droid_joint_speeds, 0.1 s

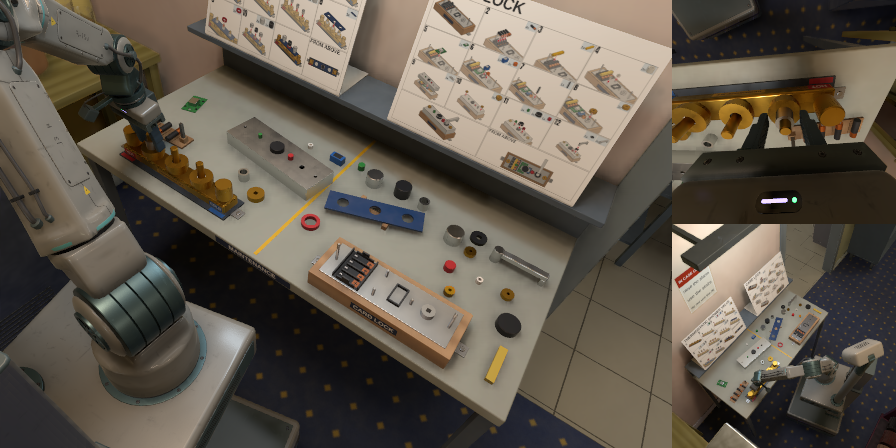R joints -73 32 -45 110 22 41 31, 469 279 74, 17 -4 -98, 24 97 0, 44. Torso joints 487. Base. Camera -171 -319 745, 65 15 -75, 34 -94 11

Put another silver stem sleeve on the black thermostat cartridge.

[-0.10, -0.16, -0.12, -0.05, -0.15, 0.19, 0.09, 0.60, 0.000, 0.000, 0.000, 0.00]
